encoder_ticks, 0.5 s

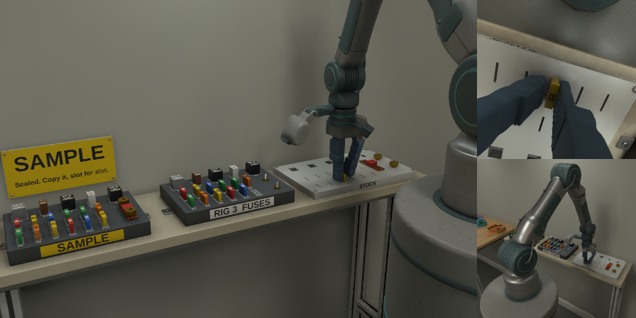R joints 19 43 114 0 24 -8, 495 -164 16, 0 0 -100, 18 98 0, 13. Torso joints 264. Base. Camera -322 745 489, 76 -56 -34, -59 -80 -2
2269,2534,3342,2045,2316,1951,13,264,0,0,2048

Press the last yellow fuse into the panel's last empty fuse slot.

2271,2538,3343,2047,2311,1947,0,264,0,0,2048
